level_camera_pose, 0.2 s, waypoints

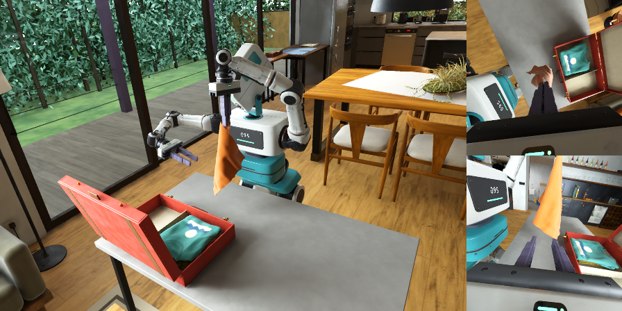R -248 689 1350, 80 26 -54, -56 0 -83, 40. L -60 455 1213, -4 99 -11, -72 -11 -69, 2. Base. Camera 1672, -3 45 89, 100 7 0
R438672588580526446444500417040 L485614553496599489428489431002 B500500500

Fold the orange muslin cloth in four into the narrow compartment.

L484613552496598480421485441003
